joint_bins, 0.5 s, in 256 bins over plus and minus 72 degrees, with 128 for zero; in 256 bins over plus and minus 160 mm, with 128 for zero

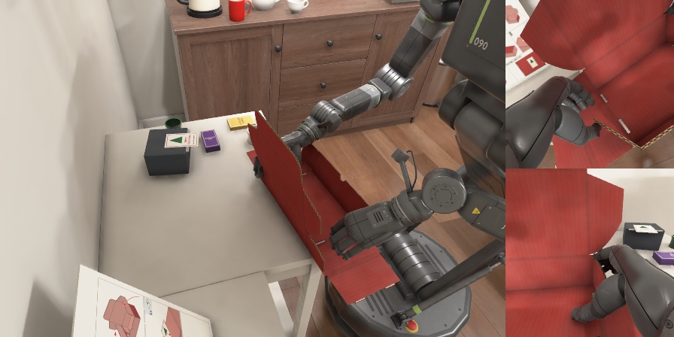R joints 3 16 -23 97 10 -24 50, 496 -87 813, 40 60 -69, 91 -24 33, 83, tips 15 -2 124, 21 96 125, 4 95 125, -13 95 122, -28 96 106. L joints 15 40 -42 118 15 -62 57, 413 145 823, 7 -22 -97, -100 2 -8, 33, tips 15 -25 124, 21 -73 125, 4 -74 125, -12 -72 121, -28 -75 109. Torso joints 342. Base. Camera 736 518 1444, -20 -71 -68, -96 27 0

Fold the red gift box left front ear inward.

128 128 128 128 128 128 128 218 128 128 128 128 128 128 128 128 128 128 128 128 128 128 128 131 115 126 124 129 117 139 4 128 128 128 128 133 128 128 133 127 128 131 128 128 131 128 128 128 128 128
